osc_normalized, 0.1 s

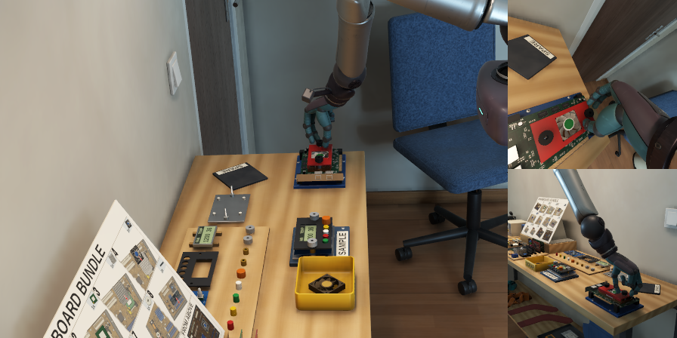R 508 -255 885, -1 0 -100, 65 -76 0, 29, tips 15 25 124, 23 69 126, 6 69 125, -10 41 66, -22 40 59. Base. Camera 334 1633 1756, 16 -88 -44, -99 -14 -8

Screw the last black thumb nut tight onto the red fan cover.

[0.002, 0.002, 0.000, 0.011, 0.006, 0.360, 0.39, 0.000, 0.000, 0.000, 0.000, 0.000, 0.000, 0.000, 0.000, 0.000, 0.000, 0.000, 0.000, 0.000, 0.000, 0.000, 0.000, 0.000, 0.000]
